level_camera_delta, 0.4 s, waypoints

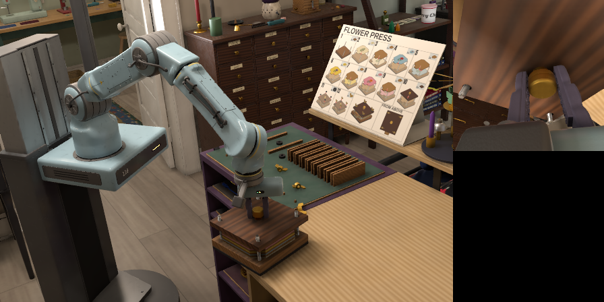R -6 692 1110, 0 100 0, 100 0 -8, 27. Base. Camera 788, -4 42 90, 100 10 0

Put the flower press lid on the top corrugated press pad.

R499507500500500500473
